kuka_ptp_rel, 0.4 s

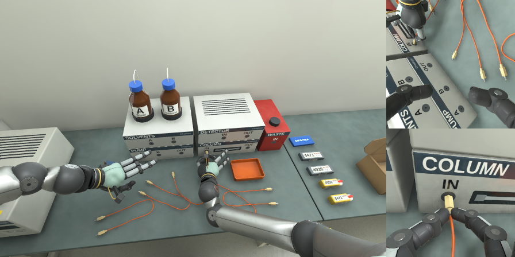R joints 19 18 -74 76 58 -36 114, 605 -122 48, 91 -14 -39, -6 -97 22, 0, tips 0 -10 144, 23 94 136, 0 7 146, -23 94 136. L joints 70 70 -104 123 -22 -9 65, 458 161 182, 34 -59 -73, -36 63 -68, 39, tips 0 30 129, 23 -100 131, 0 -28 131, -23 -101 131. Torso joints 854. Base. Camera 130 -6 798, 66 -6 -75, -10 -100 0

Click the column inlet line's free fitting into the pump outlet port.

R: PTP_REL {A1 0.82, A2 -0.61, A3 1.00, A4 -1.54, A5 -1.95, A6 0.15, A7 0.91}
R: SET_index({index_x 0.0, index_y -5.6, index_z 3.3})
R: SET_ring({ring_x 0.0, ring_y -7.9, ring_z 4.6})
L: PTP_REL {A1 0.03, A2 -0.25, A3 0.03, A4 -0.39, A5 -0.09, A6 0.22, A7 0.11}
SET_base({forward -0.3, left 0.0, turn_left -0.02})
